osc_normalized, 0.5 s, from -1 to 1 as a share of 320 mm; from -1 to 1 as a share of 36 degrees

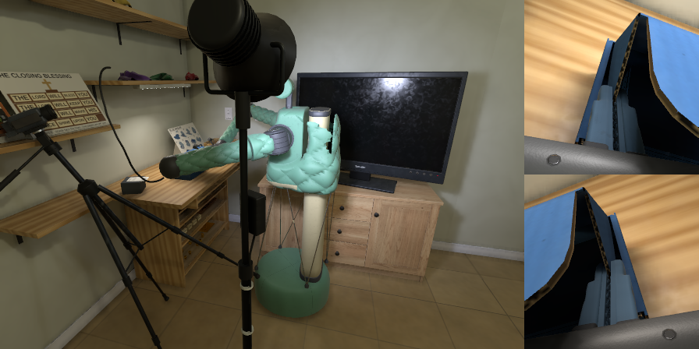R 746 -142 916, 89 -2 -45, -6 -100 -8, 2. L 745 39 915, 89 4 -45, 8 -99 7, 2. Base. Camera -241 1662 1458, 26 -91 -32, -96 -27 0

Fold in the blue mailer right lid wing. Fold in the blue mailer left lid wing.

[-0.032, -0.005, 0.016, -0.025, -0.005, 0.015, 0.68, 0.001, -0.001, 0.000, 0.000, 0.000, 0.000, 1.00, 0.000, 0.000, 0.000]
